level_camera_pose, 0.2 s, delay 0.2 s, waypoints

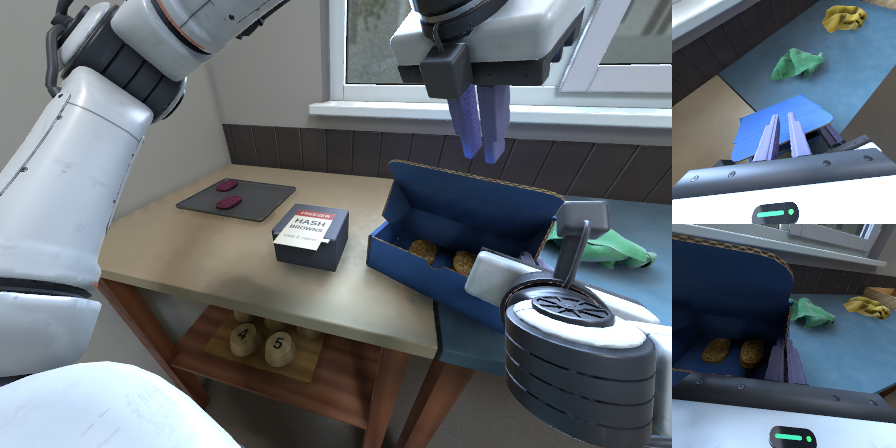R 293 238 262, 58 35 73, 78 0 -62, 3. L 191 78 305, 55 74 39, 59 0 -81, 16. Base. Head 34 33. Camera 350, 0 54 84, 100 0 0
R573559316558535573578500438003 L548520326555574539559500419016 B500500500 E500500

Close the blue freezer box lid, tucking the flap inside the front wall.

R574560316558537573578501437000 L544530321556571543561499421016 B501500501 E498500
